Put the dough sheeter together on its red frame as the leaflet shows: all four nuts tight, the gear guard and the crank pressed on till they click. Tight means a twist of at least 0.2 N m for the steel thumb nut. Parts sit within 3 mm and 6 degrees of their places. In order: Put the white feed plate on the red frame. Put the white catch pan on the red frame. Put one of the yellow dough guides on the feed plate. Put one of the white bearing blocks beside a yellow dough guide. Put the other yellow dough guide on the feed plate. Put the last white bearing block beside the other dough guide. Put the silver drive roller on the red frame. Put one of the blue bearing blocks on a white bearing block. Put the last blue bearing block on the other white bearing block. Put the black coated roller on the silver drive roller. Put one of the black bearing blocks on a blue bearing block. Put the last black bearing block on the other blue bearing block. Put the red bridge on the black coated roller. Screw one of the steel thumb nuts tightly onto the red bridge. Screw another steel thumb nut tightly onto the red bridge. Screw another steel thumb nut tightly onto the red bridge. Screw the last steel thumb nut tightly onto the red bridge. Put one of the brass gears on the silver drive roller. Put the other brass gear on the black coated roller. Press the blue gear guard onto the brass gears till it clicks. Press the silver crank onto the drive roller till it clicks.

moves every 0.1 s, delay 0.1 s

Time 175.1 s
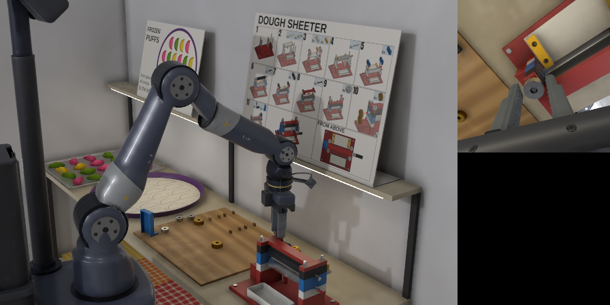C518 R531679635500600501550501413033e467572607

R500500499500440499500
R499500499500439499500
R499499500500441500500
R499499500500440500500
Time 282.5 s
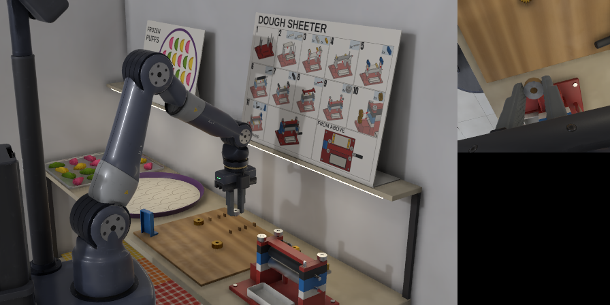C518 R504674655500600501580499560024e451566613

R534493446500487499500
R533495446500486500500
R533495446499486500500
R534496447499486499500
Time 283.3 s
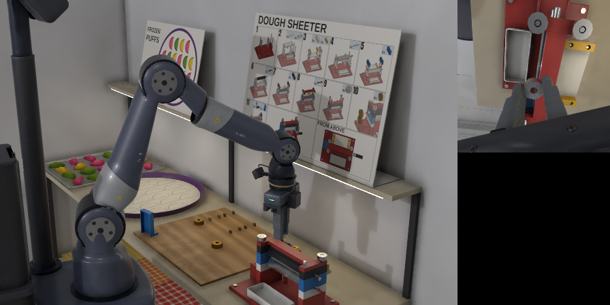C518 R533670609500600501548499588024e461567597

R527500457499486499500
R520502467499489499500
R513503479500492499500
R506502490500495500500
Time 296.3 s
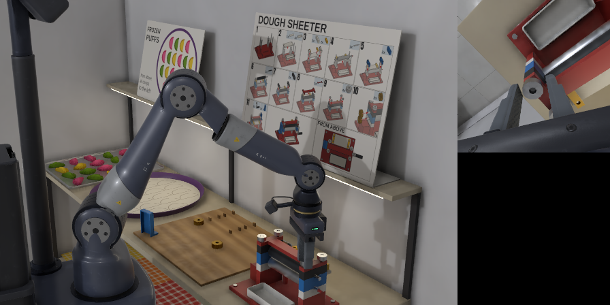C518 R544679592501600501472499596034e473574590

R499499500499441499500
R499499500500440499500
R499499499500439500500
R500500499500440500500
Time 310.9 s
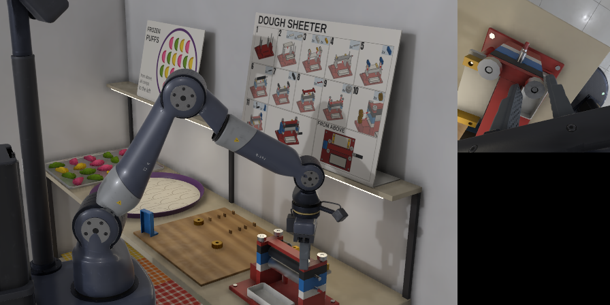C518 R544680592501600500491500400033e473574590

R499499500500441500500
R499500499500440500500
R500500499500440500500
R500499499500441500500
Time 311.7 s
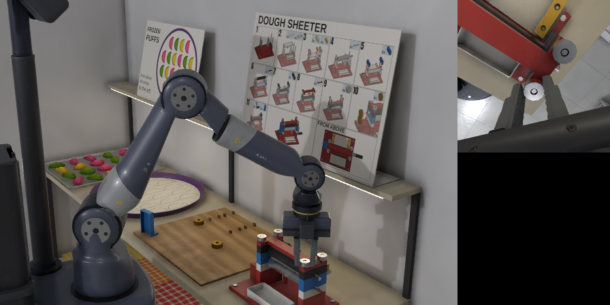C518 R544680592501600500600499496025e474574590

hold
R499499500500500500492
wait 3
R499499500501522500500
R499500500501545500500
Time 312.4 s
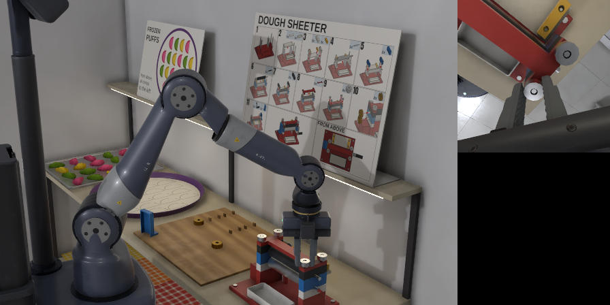C518 R544680592501600500600499499024e473574590

R499500500500553500500
R499500500500553500500
R499500500501553500500
R498500500501553500500
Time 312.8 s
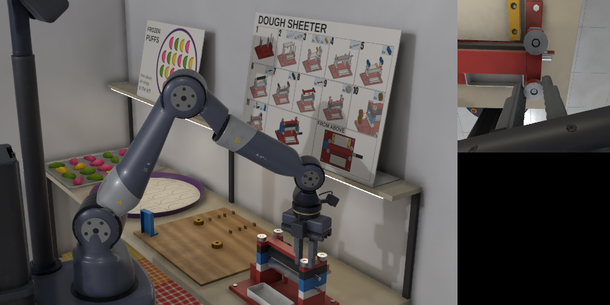C518 R545680592501600500574499433024e474574590

R498500500501553500500
R498500500501554501500
R498500500501554501500
R498500501501554501500
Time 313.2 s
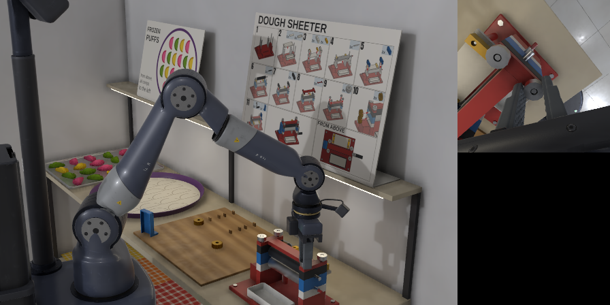C518 R545680592501600500505500400024e474574590

R498500501501554500500
R498500501501553500500
R498500501501553500500
R498500502501552500500
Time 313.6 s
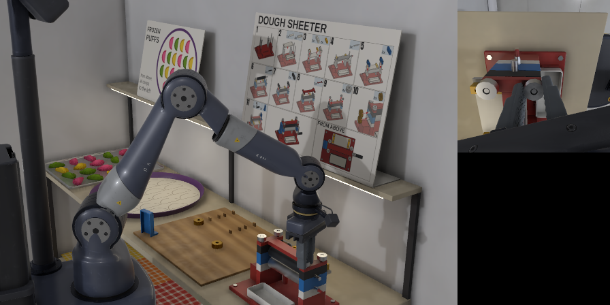C518 R545680591501600500425501434024e474574590

R499500502501546500500
R499500502501537500500
R499500501501532500500
R500499500500531500500
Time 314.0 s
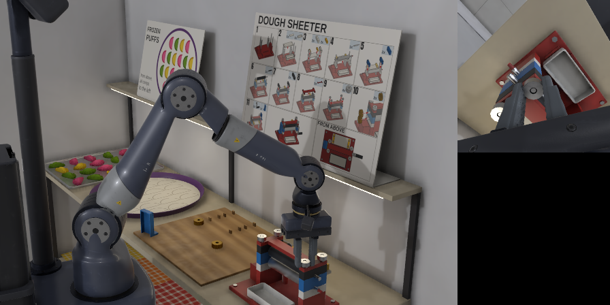C518 R544680592501600500401501486023e474574590

R499499499500531500500
R499499500500532500500
R499499500500532500500
R499499500500531500500
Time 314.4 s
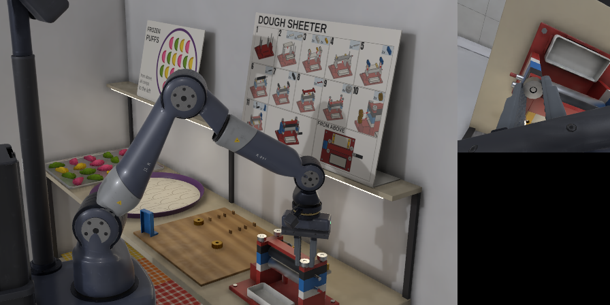C518 R544680592501600500405501531023e474574590

R499499500500491500500
R499499499500478500500
R499499500500491500504
R499499500500499500500
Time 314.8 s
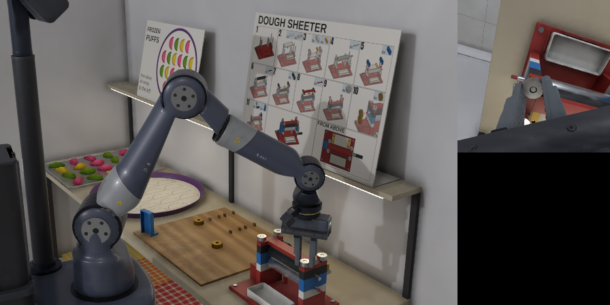C518 R544680592501600500406501535023e474574590

hold
R499499500500499500511
hold
hold
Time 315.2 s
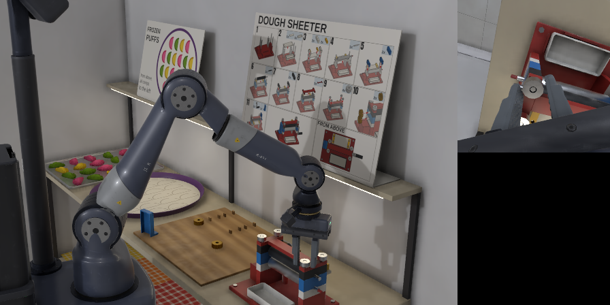C518 R544680592501600500406501535034e474574590

hold
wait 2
R499491500501499500500
R497482502502498501500
R490479512507494502500
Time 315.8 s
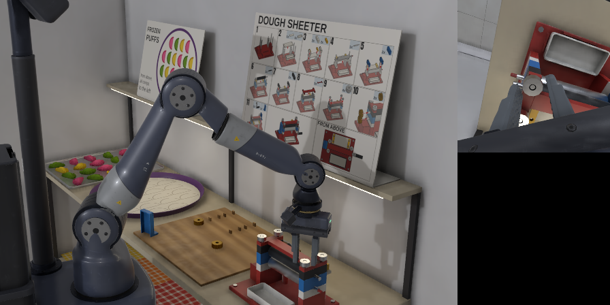C518 R544676593500600502406500533034e472573590

R481481525513488503505
R471486538517485504500
R464491549519483504512
R462498553519484503500
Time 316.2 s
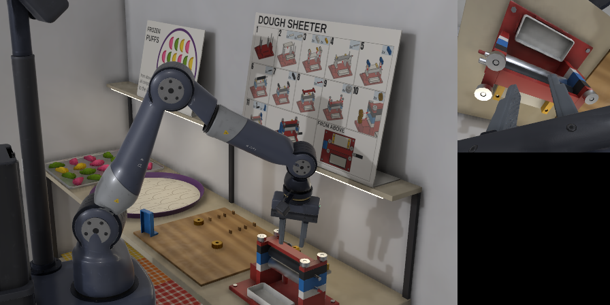C518 R535670605494598520402491515043e467570590

R462502553519485502504
R461506554519486501500
R462509553518487500500
R464512553517488499500
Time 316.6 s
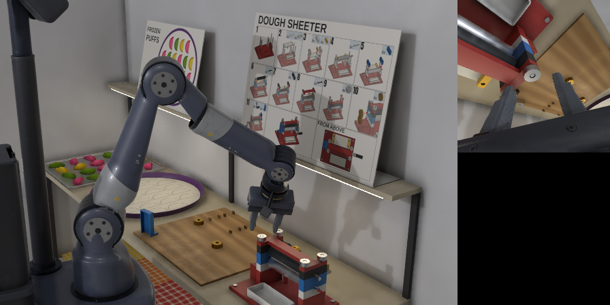C518 R519672628485589543401488490050e462567594

R465515553516489499500
R467519552515491499500
R470523550514492498500
R473528549513493498500
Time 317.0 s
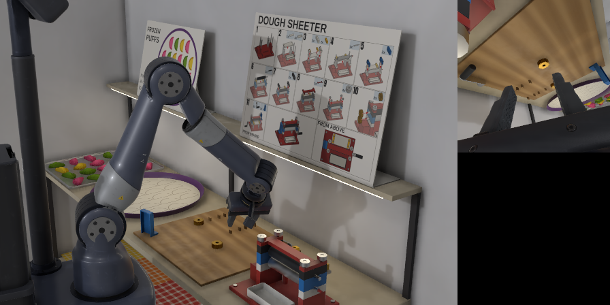C518 R504679651479578559404494473050e463568600

R476532546510494499500
R481535541506497499500
R486533533
R490527524
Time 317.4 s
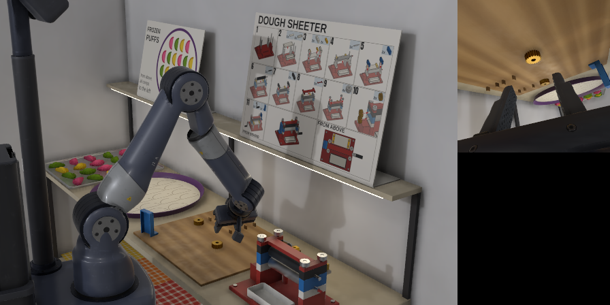C518 R495693670476571566406500466050e472576611

R493518516
R497509507
R498502502
hold
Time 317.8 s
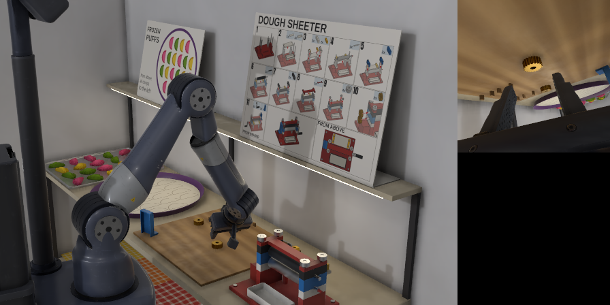C518 R493699676476571566406500466050e476581619

hold
R500500499
hold
hold
R501499498
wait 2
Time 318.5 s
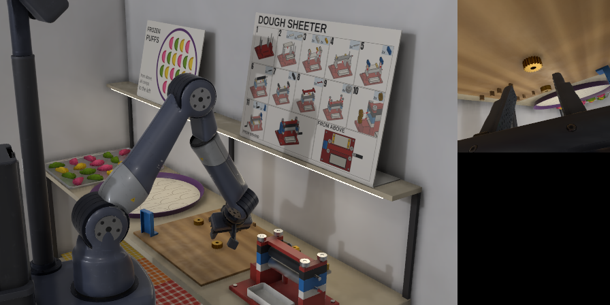C518 R493699676476571567406500466050e476581619

hold
R497506505500500500497
R494512512
R493518517501500500500
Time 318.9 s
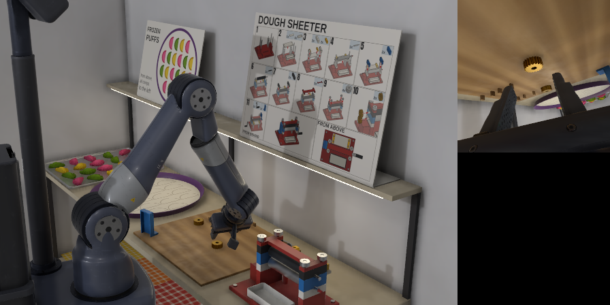C518 R492701677476571566406500466047e477583621

R492521520
R493519518
R494514513500500500500
R495510509
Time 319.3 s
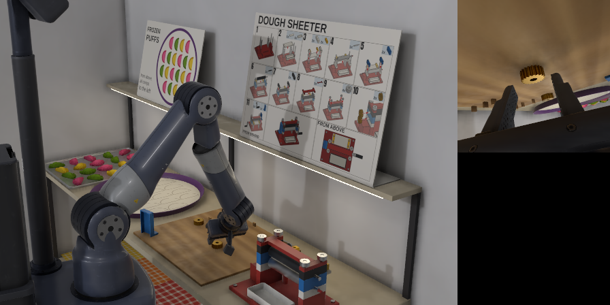C518 R490709685476570567406500466047e479589628

R497507507
R498503504
R499501500
hold
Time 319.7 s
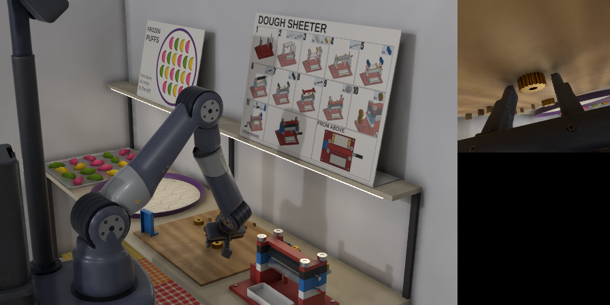C518 R488712688475570567406500466047e479592631

R500499499500500500474
hold
hold
hold
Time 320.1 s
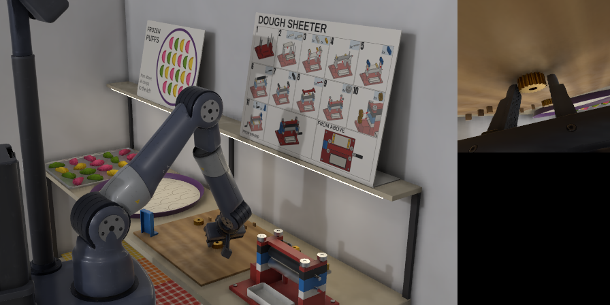C518 R488712688476570567406500466031e479592631

hold
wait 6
R499498499
hold
hold
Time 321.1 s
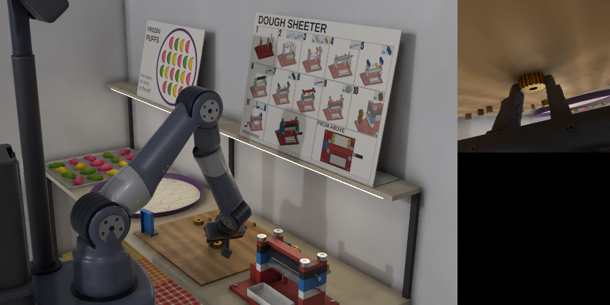C518 R488712688476570567406500466030e479592631

hold
R500491498498500499500
R502483496495499496500
R505480489486498491500
R510481481478498487500
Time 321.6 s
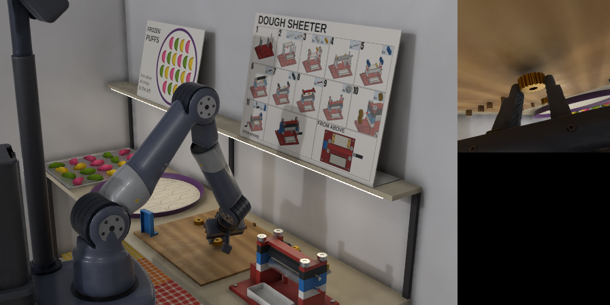C518 R488709688477573564406501465030e476588630

R514484476475498485500
R517488473475497484500
R519490471475497484500
R520491469474497485500
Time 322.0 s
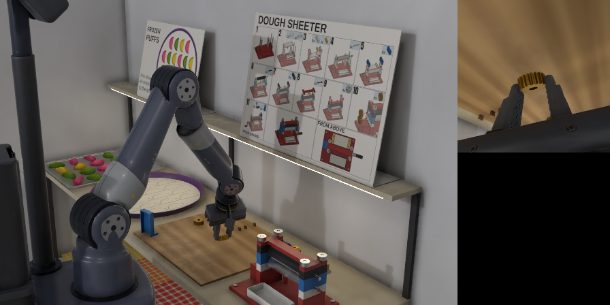C518 R494702678492594535409507460030e464577626

R521492466472496485500
R524492462469496484500
R525492460468497484500
R526494459468497484500
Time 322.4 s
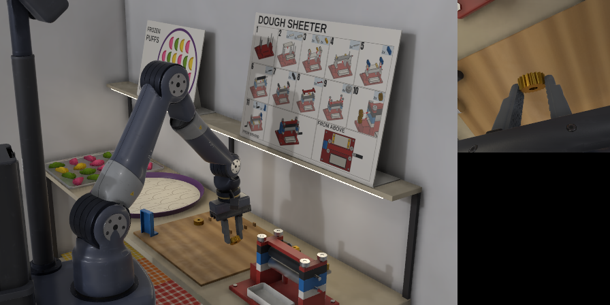C518 R503699664513599495413509452030e459575628

R526496459468496485500
R524497463471497487500
R520499468476498489500
R513502477484498493500
